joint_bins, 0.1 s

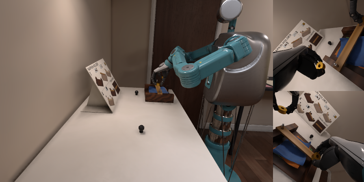R joints 61 40 -64 125 38 -87 57, 454 -117 145, 0 -1 -100, 97 26 0, 20, tips 15 30 123, 24 66 125, 6 65 125. L joints 63 37 -67 125 34 -94 68, 455 116 146, 0 0 -100, -100 9 0, 20, tips 15 -30 124, 24 -65 125, 5 -65 125. Torso joints 346. Base. Camera 310 1236 436, 24 -92 -30, -96 -27 4

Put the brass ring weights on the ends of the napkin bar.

128 127 128 128 128 127 128 16 128 128 128 128 128 128 128 128 128 128 129 128 129 128 128 128 16 128 128 128 128 128 128 128 128 128 128 131 113 134
